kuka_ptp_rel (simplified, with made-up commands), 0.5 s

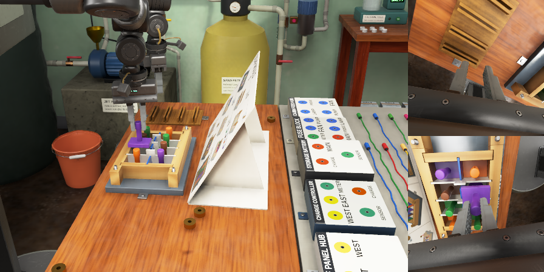R joints 91 6 -114 105 -67 -5 93, 440 -61 133, 0 0 -100, -100 -8 0, 16. L joints 94 33 -122 109 -61 -6 -6, 471 250 121, 0 0 -100, 18 -98 0, 27. Torso joints 830. Base. Camera 603 -1092 624, 1 89 -45, 100 -2 -2

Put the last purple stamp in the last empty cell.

R: PTP_REL {A1 -3.74, A2 -0.49, A3 -1.79, A4 -3.21, A5 1.69, A6 -2.80, A7 -2.58}
R: GRIP(6.7)
